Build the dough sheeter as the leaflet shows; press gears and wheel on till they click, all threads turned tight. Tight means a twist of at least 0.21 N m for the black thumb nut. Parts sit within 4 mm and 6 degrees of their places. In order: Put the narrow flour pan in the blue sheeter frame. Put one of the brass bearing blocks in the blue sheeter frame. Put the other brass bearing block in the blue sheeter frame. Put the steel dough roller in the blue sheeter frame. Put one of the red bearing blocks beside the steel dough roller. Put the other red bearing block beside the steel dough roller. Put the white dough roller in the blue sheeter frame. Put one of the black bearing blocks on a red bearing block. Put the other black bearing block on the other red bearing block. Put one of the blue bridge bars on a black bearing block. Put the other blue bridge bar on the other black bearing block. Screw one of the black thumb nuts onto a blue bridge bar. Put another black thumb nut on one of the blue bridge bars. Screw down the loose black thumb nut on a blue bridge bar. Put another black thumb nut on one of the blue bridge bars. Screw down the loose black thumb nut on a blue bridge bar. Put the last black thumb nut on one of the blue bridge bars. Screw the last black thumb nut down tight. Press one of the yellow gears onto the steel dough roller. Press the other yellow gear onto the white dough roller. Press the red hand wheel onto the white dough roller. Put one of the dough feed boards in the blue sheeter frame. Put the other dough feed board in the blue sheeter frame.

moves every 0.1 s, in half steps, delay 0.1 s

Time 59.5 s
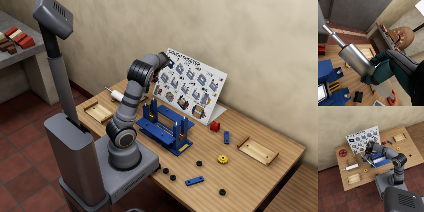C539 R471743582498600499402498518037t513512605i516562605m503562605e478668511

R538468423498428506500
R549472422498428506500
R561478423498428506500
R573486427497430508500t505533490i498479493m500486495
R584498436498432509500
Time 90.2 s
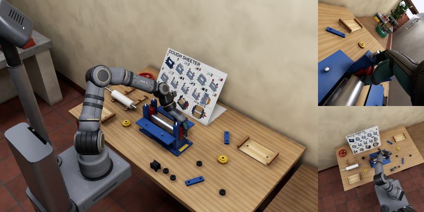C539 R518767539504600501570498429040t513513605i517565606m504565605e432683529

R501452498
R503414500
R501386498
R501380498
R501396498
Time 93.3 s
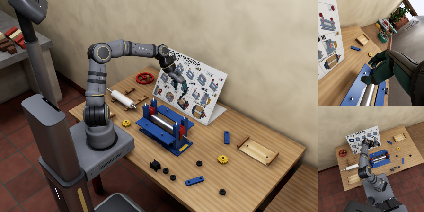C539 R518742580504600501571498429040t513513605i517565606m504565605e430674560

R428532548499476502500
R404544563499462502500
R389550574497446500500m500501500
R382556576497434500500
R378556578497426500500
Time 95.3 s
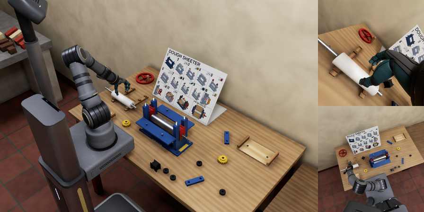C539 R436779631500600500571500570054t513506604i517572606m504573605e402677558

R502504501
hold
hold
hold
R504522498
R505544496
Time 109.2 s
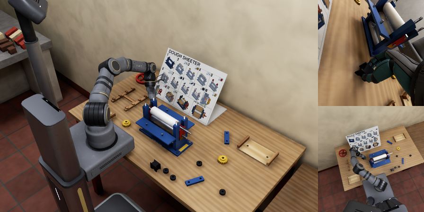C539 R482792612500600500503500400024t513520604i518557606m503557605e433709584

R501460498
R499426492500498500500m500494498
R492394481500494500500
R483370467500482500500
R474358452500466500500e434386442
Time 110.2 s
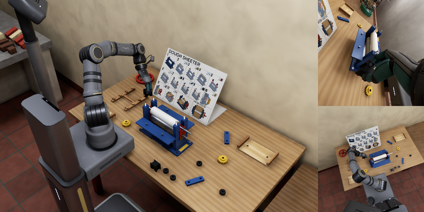C539 R476749598500600501542501409024t513520604i518556605m503557605e418672558

R520438387497444500500
R526478397497458500500
R523508420499470502500
R516526449500482500500
R509538474
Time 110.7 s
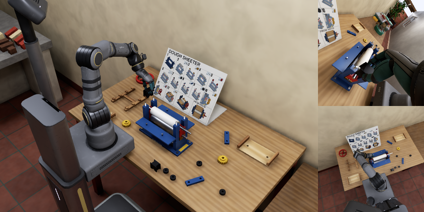C539 R480740577500600501570501429024t513520604i518556605m503557605e429662528

R506536489
R502526497
hold
hold
hold
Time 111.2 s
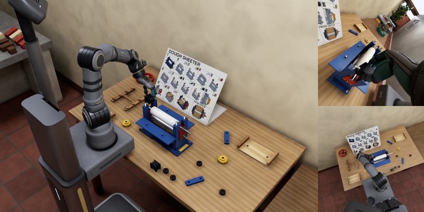C539 R480746575500600500572500430024t513520604i518556605m503557605e428662530

R502500501
R500504503498500499500
R500508503500502497500
R499512504
R500510503
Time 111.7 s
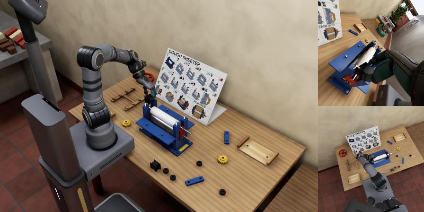C539 R480747576501600500571499430024t513520604i518556605m503557605e427662532

hold
R502504501
R502508501
R502510501
R500512500
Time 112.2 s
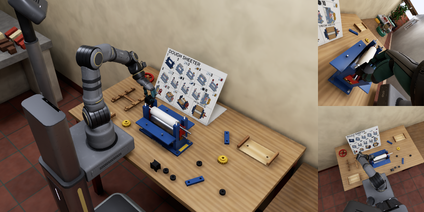C539 R480749576501600500571499430024t513520604i518556605m503557605e426662534

R501510498
hold
hold
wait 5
R503500502
R504500501498500499500
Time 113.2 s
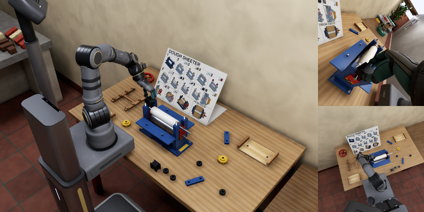C539 R480750576501600500571499430024t513520604i518556605m503557605e425662535

hold
hold
hold
R500518500
R500536500
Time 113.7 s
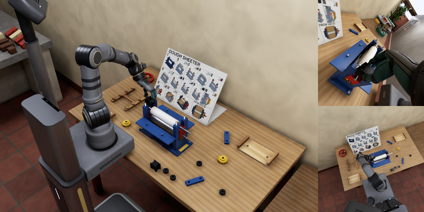C539 R480750576502600500571498430024t513520604i518556605m503557605e424663536

R500546500
R503540500
R503524500
Rt503517496
hold
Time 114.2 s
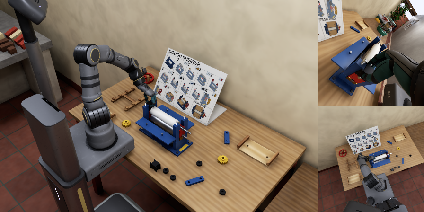C539 R480757576502600500571498430024t513520604i518556605m503557605e421664542

hold
R503500500
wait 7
Rt502512498i499491498m500496499
Rt501504500i500497500m500499500
R502502501t500499500i500501500m500501500
Rt500499500i500501500m500502500
Rt500498500i500502500m500502500
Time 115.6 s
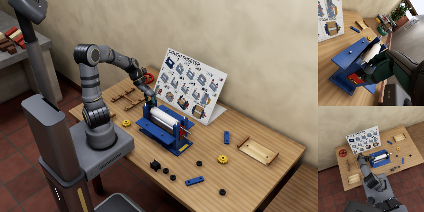C539 R480757576502600500571498430027t512518605i518558606m503558605e422664542

Rt500498500i500502500m500503500
Rt500494500i500508500m500506500
Rt500495500
Rt500497500i500505500
hold
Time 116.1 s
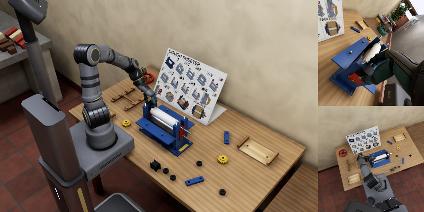C539 R480757576502600500571498430039t512513605i518565606m503565605e421664542

Ri499500500
hold
R501494498m500501500
R501472498
R502450497502504501500
R510438490502510501500
R519442475500520500500
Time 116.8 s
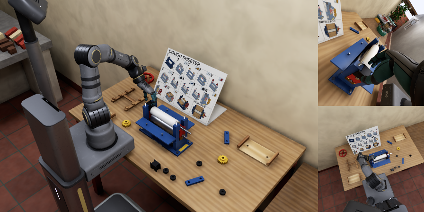C539 R480751576502600500570499428040t512513605i517565606m503565605e424663536

R535468451500530500500
R548494424500542500500
R556520397502558501500
R556532377500572500500
R546540367500582500500
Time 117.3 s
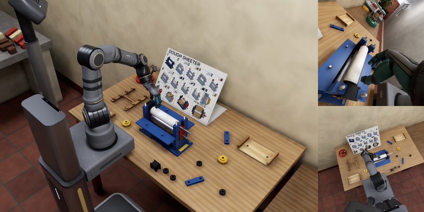C539 R490749560501600500543500410040t512513605i517565606m503565605e427663535

R534544363500586500500
R520546365500588500500
R510550364500588500500
R498558368500588500500
R487568369502586501500
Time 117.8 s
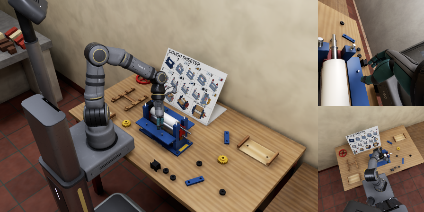C539 R494760531501600500481500402040t512513605i517565606m503565605e433667549

R474578375500584503500
R468584383499576502500
R465586401499564502500
R468582420500548500500
R478572450500532500500
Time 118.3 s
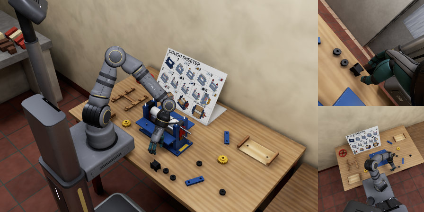C539 R488777508500600500434500425040t512513605i517565606m503565605e451678556

R488556473
R496536489
R500518497500502500500
hold
hold
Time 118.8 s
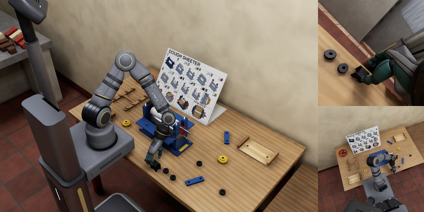C539 R486785505500600500429499430040t512513605i517565606m503565605e458683557

hold
R500514500
R499530502501500498500
R499540502
R499538502t500504500i500496500m500497500
R500526500t500506500i500494500m500495500
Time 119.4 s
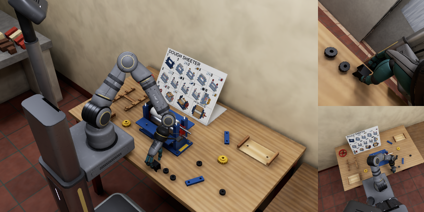C539 R486789505500600500429500430040t512513605i517565606m503565605e461686558

R501514498i500493500
Rt500505500i500493500m500495500
Rt500505500i500493500m500495500
Rt500502500i500497500m500495500
Rt500500499i500499499m500495500
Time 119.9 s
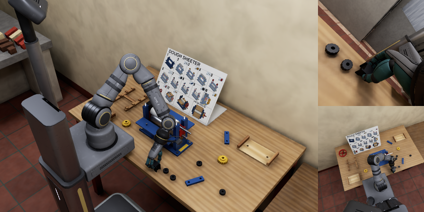C539 R486792505500600500429500430027t512519605i518557606m503558605e462687558

Rt501505499i500494499m500499500
Rt501512498i500491498m501499499
Rt502519496i500488497m501497498
R500498500t502520495i499487496m500495498
R500488500i499486496
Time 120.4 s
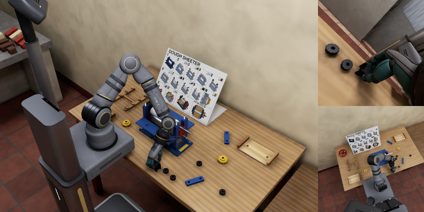C539 R486792505500600500429500430025t512519605i518556606m504557605e462687558

R500470500
R510454500500498500500
R528450499500492500500
R557444501500482500500
R584434501499466502500
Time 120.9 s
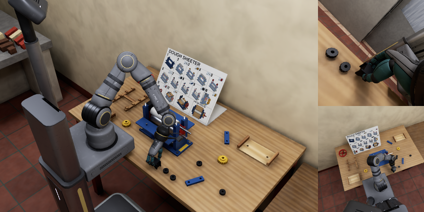C539 R488785505500600500430501428024t512520605i518556606m503557605e458683557

R608418507500450500500
R622406512498434499500
R625398517498424499500
R625394524498416499500
R619390532500410500500
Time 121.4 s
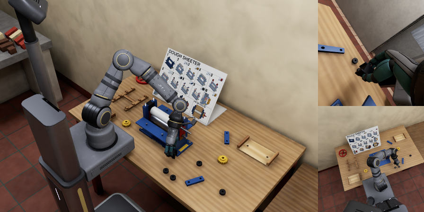C539 R511767507500600500465500406024t512520605i518556606m503557605e454678554

R613386540500406500500
R598384552498408499500
R581386569498412499500
R547400584498420499500
R506424595500428500500
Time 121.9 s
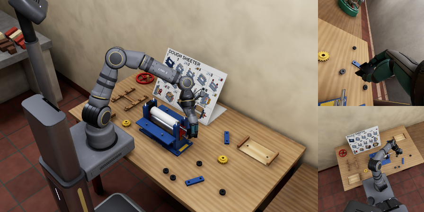C539 R532743517500600500529500404024t512520605i518556606m503557605e447670547

R463456598500436500500
R430490592500444500500
R419518577500454500500
R426534557502464501500
R449542534502478501500
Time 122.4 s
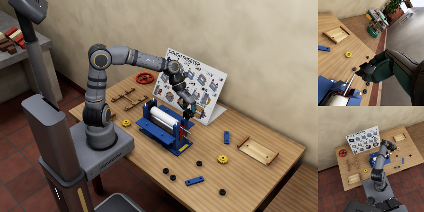C539 R523738536501600499566499425024t512520605i518556606m503557605e433662530

R472546517
R491540506
R499528502
hold
hold
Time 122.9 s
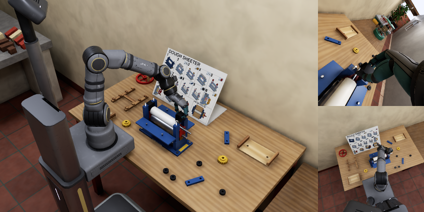C539 R518745539500600500571500430024t512520605i518556606m503557605e433662529

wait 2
R500502500
R500506500501500498500
R500512500502502497500
R502514501
R502514501
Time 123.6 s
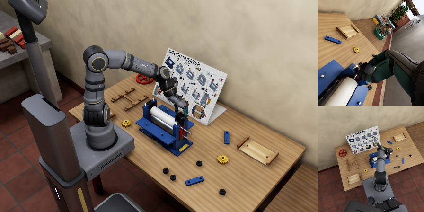C539 R517747539501600501571500430024t512520605i518556606m503557605e433662530

R502514501
R500512500
R501510498
hold
hold
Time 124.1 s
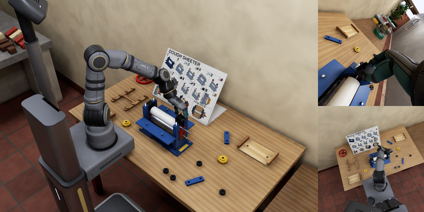C539 R517750539502600501571500429024t512520605i518556606m503557605e433663532

hold
R500502500
R500518500
R500536500
R502542501
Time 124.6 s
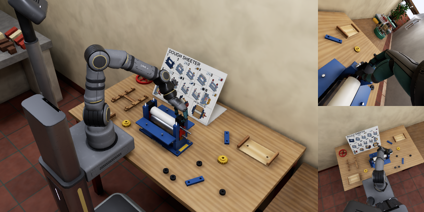C539 R517752539502600501571500429024t512520605i518556606m503557605e433663535

R502538501
hold
R501512498
hold
hold
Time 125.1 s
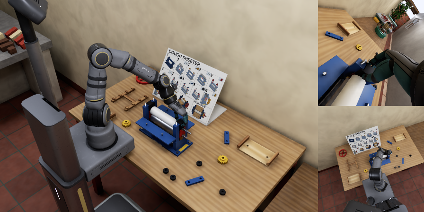C539 R518757539502600501571500429024t512519605i518556606m503557605e435664540

hold
Rt501509498i500493498m500498499
R500498500t499500500i500499500m500499500
Rt500499500i500501500m500501500
Rt500499500i500502500m500502500
Rt500499500i500502500m500503500
Rt500498500i500503500m500503500
Rt500493499i500509499m500507500
Rt500495500i500508499m500505500
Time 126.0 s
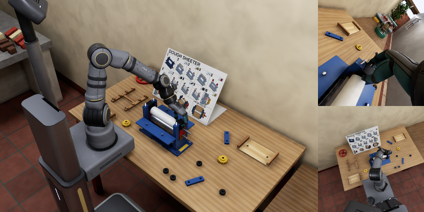C539 R517757539502600501571500429033t512515605i518560606m503561605e434664539

Rt500498500i500505499
hold
R502488501t501503500i500498500m501499500
R502468501
R510452510502498501500
